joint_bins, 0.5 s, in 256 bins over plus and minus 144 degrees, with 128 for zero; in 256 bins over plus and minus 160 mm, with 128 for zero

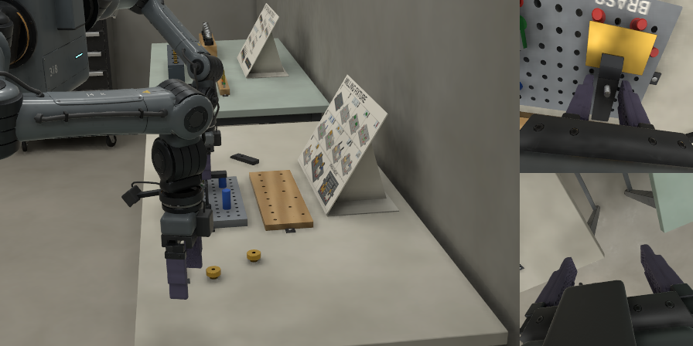R joints 75 67 -85 114 -84 -9 136, 401 -355 200, 0 0 -100, 0 -100 0, 94. L joints 48 89 -92 115 -50 -18 125, 254 464 66, 0 0 -100, -26 97 0, 36. Torso joints 568. Base. Camera 685 -1424 793, -14 92 -35, 99 14 -2

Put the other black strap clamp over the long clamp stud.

128 128 128 128 128 128 128 255 131 134 133 127 122 135 116 126 128 128 128 128
